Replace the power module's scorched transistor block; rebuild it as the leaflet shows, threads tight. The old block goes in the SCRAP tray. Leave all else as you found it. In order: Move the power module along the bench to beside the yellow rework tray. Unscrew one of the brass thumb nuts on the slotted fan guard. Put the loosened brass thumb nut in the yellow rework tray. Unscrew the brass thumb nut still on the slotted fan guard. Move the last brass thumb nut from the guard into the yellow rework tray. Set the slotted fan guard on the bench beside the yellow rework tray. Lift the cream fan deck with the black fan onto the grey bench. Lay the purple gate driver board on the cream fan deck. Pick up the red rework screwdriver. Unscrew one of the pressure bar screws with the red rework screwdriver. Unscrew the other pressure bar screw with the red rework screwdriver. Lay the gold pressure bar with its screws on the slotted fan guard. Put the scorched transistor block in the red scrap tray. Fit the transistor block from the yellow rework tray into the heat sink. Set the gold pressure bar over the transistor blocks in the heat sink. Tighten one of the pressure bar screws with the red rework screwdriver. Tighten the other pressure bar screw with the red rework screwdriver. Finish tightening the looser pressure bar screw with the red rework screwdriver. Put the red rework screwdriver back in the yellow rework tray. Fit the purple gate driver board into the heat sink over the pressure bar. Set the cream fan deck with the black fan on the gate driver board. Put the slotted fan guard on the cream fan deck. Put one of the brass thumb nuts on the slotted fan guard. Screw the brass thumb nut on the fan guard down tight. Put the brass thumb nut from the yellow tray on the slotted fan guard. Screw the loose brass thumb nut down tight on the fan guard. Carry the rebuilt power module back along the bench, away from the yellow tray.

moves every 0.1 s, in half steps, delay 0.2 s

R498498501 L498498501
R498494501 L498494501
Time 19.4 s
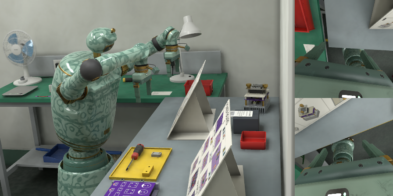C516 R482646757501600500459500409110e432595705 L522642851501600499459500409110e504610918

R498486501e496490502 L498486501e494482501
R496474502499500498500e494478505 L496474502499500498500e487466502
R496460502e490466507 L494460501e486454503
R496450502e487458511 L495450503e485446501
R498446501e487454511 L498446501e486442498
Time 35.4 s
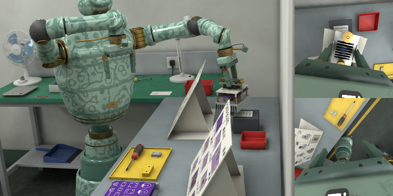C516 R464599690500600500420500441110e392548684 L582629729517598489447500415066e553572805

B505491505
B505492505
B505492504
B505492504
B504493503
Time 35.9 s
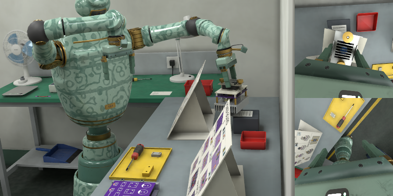C516 R464599686500600500421500439110e391548678 L581628727517598490448500414066e550572802

B503495502
B502496502
B502497502
hold
hold
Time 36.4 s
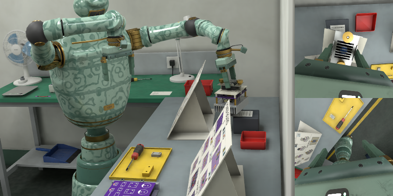C516 R464599683500600500421500438110e391548674 L580628725517598490449500414066e549572800

B501498500
B501497501
B502496502
B503495503
B504493504
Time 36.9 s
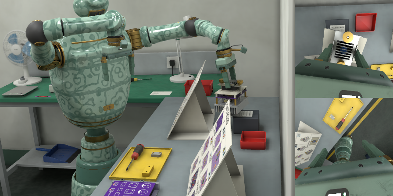C516 R464599682500600500421500438110e391548673 L580628725517598490450500414066e548572800

B504492504
B505492504
B505492504
B505491505
B506490505
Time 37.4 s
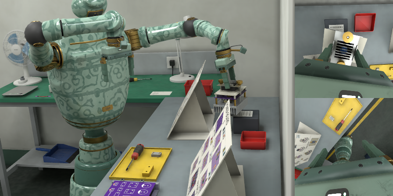C516 R463599679500600500422500437110e391548669 L579628723517598490451500413066e547572798

B506491504
B505491504
B504492504
B504493504
B504493503
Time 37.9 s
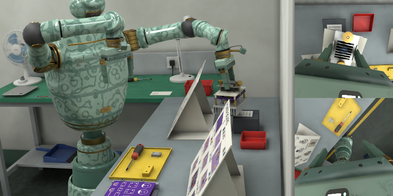C516 R463599674500600500423500436110e391548664 L578629720517598490452500412066e544572795

B504494503
B503496502
B502497501
hold
B500499501
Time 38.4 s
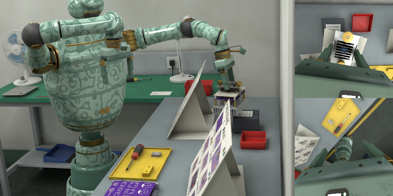C516 R463599671500600500424500435110e391548660 L578629719518598491453500412066e543572793

B500499501
B501498502
B502496502
B503494502
B504494503
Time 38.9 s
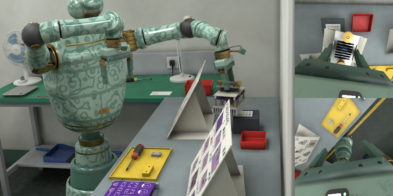C516 R463599671500600500424500435110e391548659 L577628719518598491453500411066e543572792

B505493504
B505492504
B505491504
B505491504
B505491505
